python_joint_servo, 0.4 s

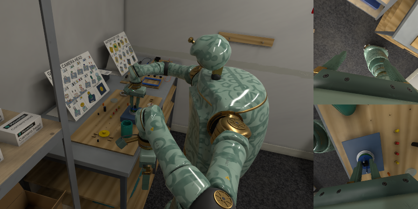R joints 73 62 -60 123 128 -127 28, 416 -283 946, 1 0 -100, 96 -27 1, 22. L joints 109 70 -85 138 143 -120 109, 341 271 1021, 0 0 -100, -1 -100 0, 110. Torso joints 285. Base. Camera 359 801 1586, -5 -87 -50, -100 2 8
right.servo_j([1.266, 1.078, -1.042, 2.152, 2.228, -2.220, 0.489])
right.gripper.move(0.022)
left.servo_j([1.900, 1.230, -1.476, 2.410, 2.500, -2.087, 1.897])
left.gripper.move(0.110)
torso.move(0.285)
base.move(0.000, 0.000, 0.000)

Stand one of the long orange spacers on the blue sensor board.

right.servo_j([1.311, 1.077, -1.054, 2.149, 2.274, -2.244, 0.512])
